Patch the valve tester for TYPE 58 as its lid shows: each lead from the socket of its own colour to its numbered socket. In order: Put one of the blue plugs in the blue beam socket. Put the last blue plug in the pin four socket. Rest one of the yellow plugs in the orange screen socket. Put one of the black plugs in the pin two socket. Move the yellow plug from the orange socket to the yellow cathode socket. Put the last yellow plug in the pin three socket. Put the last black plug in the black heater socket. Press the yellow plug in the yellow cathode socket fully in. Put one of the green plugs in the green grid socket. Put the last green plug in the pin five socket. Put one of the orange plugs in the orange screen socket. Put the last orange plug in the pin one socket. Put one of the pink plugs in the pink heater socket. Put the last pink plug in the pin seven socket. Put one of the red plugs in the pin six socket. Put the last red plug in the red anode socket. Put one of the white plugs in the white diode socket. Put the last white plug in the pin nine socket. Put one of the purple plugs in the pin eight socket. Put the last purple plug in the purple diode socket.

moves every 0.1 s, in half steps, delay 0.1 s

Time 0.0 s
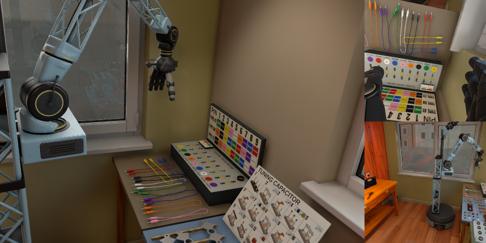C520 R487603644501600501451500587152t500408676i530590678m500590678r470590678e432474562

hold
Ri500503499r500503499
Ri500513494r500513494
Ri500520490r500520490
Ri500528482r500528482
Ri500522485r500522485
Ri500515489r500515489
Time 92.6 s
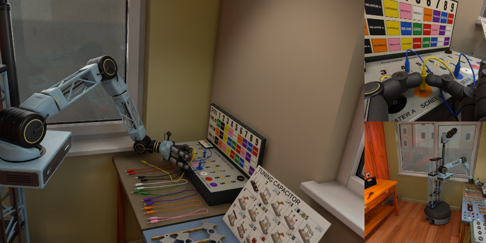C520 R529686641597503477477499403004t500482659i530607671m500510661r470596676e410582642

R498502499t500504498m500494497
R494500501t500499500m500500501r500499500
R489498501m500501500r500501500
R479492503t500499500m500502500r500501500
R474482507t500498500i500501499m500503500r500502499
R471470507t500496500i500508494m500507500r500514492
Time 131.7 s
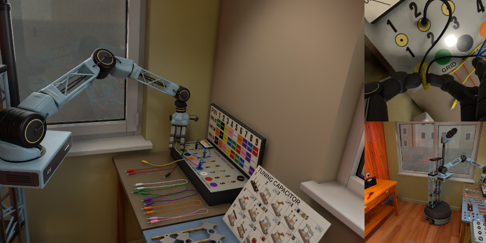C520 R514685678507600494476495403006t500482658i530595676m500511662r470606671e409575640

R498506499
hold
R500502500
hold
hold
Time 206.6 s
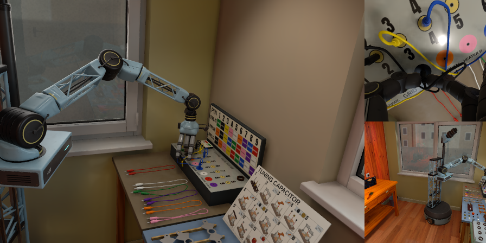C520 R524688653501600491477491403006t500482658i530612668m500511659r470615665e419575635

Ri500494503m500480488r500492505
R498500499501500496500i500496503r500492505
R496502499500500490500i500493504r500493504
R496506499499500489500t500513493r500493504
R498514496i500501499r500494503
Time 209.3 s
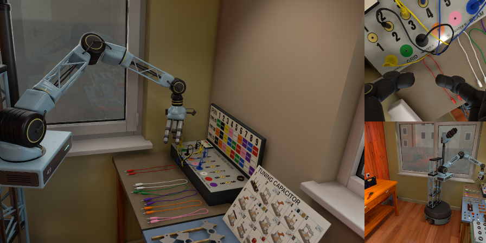C520 R508669657508599491477493403035t500470658i530624658m500528660r470625657e399558636

hold
hold
R496500517t500501500m500498500
R490504541500500503500t500501500i500501499m500499500
R483508574499500507500t500503499i500499500m500495498r500498502
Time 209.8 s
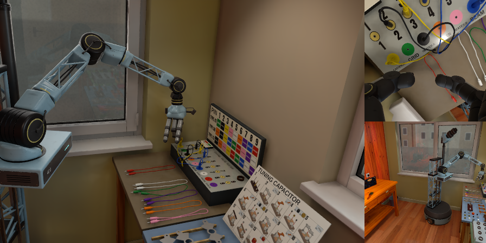C520 R508668659508599491477493403034t500470658i530624658m500527660r470625657e398558636

R479512594499500507500t500501500i500501499m500499500r500500501e509548523
R484518591499500507500m500499500e511552522
R492528569501500506500t500503499i500501499m500495498r500496504e520548517
R510538535t500501500i500503497m500499500r500499500e531542510
R525546508t500504500m500498500r500502498e532536503
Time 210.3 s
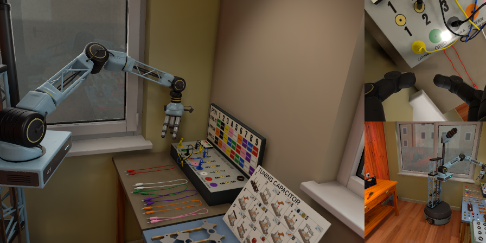C520 R504673679502599490477491403027t500472657i530621660m500523659r470622660e401569641

R529544496t500502500i500503497m500498500r500503497e531532500
R532536490t500500501i500504496m500500501r500504496
R530528491t500500499m500499500
R528524492t500503499i500502498m500496499r500501499
R521524494t500500501i500505496m500500501r500505496
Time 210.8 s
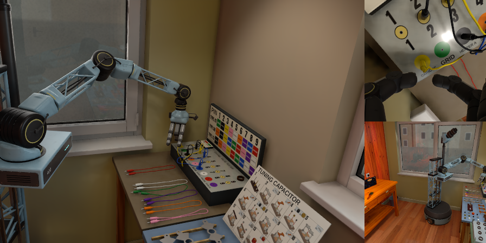C520 R513684678502600490477491403024t500474657i530620661m500521659r470620662e410579641

R514522496t500502500i500504496m500497500r500504496
R510518498t500501501i500505496m500501501r500505496
R504512498i500505496r500505496
R500506500t500501500
Ri500503497m500502501r500503497
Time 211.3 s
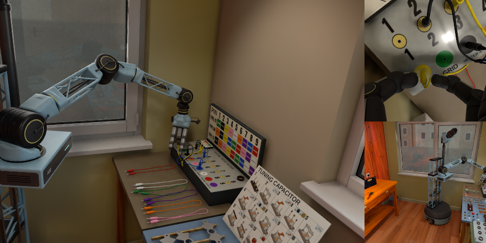C520 R515688678502600491477491403021t500476658i530624658m500521660r470624658e413582641

Rt500502500m500499501
Rt500505500m500495500
Rt500505500m500495500
Rt500505500m500495500
Rt500504500m500495500
Rt500498500m500495500
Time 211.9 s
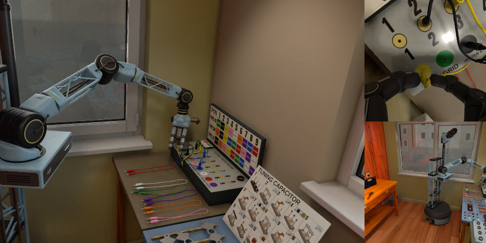C520 R515688678502600491477491403012t500481658i530624657m500516661r470624657e413582641

Rm500494500
Rt500500499m500498499
R500502500t500505498i500498502m500494497r500498502
Rt500510495i500493506m500488492r500493506
Rt500514493i500493506m500481488r500493506
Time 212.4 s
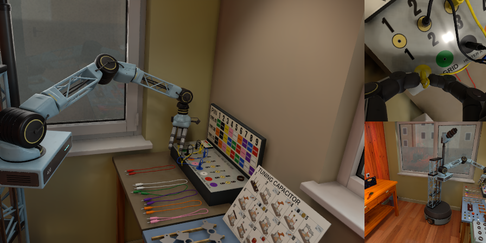C520 R515688678502600491477491403009t500481658i530623659m500514660r470623659e413582641

Rt500514493i500492506m500480487r500492506
Ri500492506r500492506
Ri500492506m500480488r500492506
Ri500492505r500492505
Ri500492505r500492505
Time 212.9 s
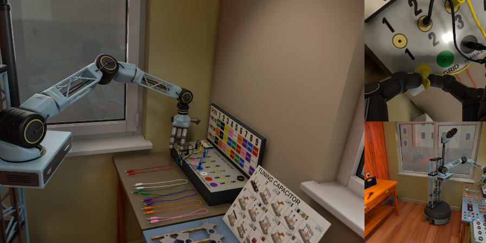C520 R515688678502600491477491403007t500483657i530612667m500513660r470612667e413582641

Rt500513493i500492505r500492505
Ri500492505m500479487r500492505
R498500499500500497500i500492505r500492504
R497502500498500493500i500494503
R496508499498500493500r500496502
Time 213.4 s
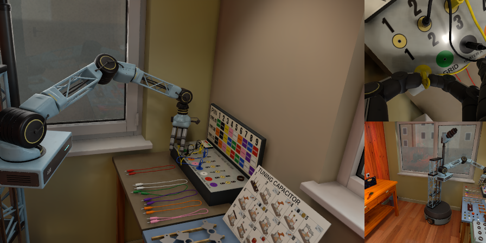C520 R515688678503599490477492403007t500482658i530601674m500513660r470599674e412581641

R497516497r500496502
R497522497i500497501
R494530498i500496501m500479488
R494528501
R496528502i500497501
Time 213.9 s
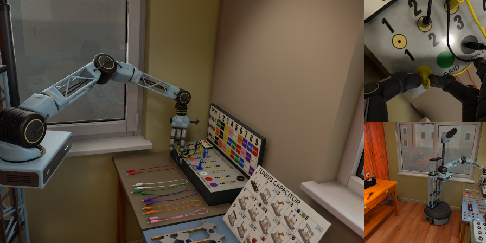C520 R515689678506599490476492403007t500482657i530596675m500513659r470595676e410582642

R497526500
R497524497
R497524495
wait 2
R495512496t500511496i500502499m500481491r500503498
R495500496t500506498i500513494m500490496r500514492
